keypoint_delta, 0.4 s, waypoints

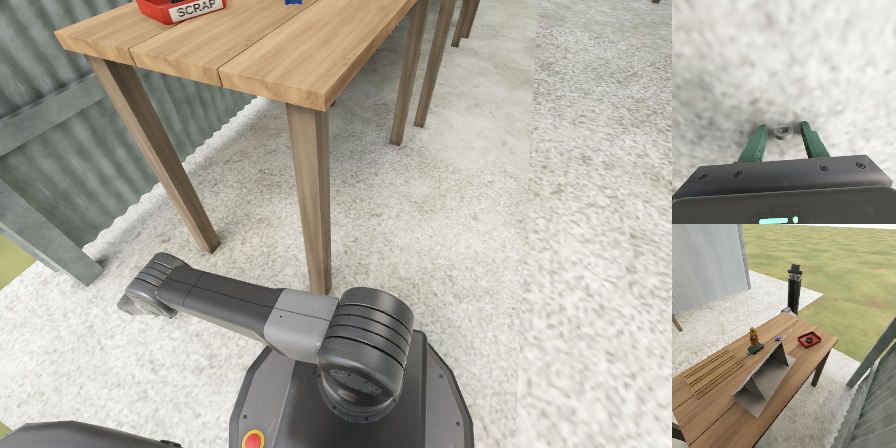R -566 1049 451, -4 100 4, -70 0 -72, 47. Base. Head 11 51. Camera 1066, 0 78 63, 100 0 0

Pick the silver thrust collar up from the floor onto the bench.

R499500500472500471528500529 B500500500
